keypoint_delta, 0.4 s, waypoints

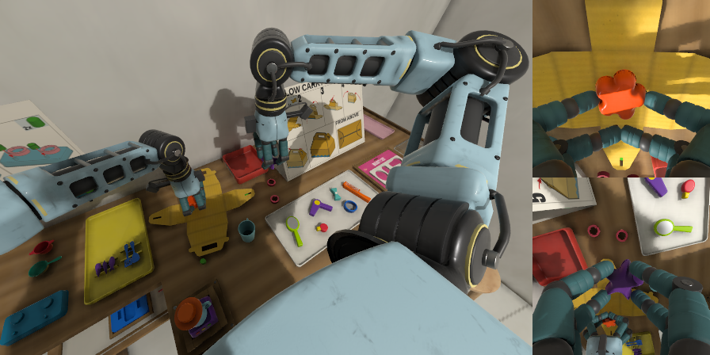R 9 323 333, 0 100 0, 31 0 -95, 15, tips 19 -15 129, 19 16 130, -19 18 130, -19 -20 131. L -207 482 305, 7 100 1, -30 1 95, 38, tips 19 27 112, 19 -27 112, -19 -6 108, -19 6 108. Base. Head -38 50. Camera 525, 0 77 64, 100 0 0

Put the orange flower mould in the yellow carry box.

R500500500505500486496500514t499505498i500489496m500486495r500516495 L500516502503500488494501517t500497499i500505498m500503498r500497498 B500500500
